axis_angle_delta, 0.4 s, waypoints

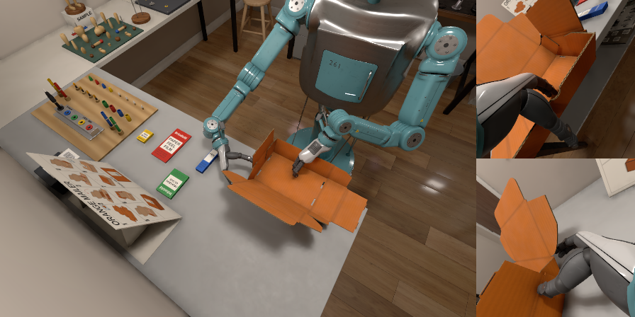R 635 -135 67, -18 97 -18, 94 12 -31, 74, tips 15 3 124, 21 92 126, 4 92 125. L 471 24 18, -3 1 -100, -93 38 3, 92, tips 15 12 123, 21 -92 125, 3 -99 124. Base. Camera 1017 117 853, -44 -33 -83, -54 84 -5

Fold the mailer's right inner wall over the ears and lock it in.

right position: -1.9 0.6 0.4; rotation: 0.28 0.84 0.45 10.6; gripper: 7.3; thumb: 0.2 0.1 0.0; index: 0.0 0.0 0.0; middle: 0.0 0.0 0.0
left position: 0.3 -0.1 -1.0; rotation: 0.37 0.93 0.05 2.1; gripper: 8.5; thumb: 0.0 -0.1 0.0; index: 0.1 0.3 0.0; middle: 0.0 1.0 0.1
base: 0.0 0.0 0.0
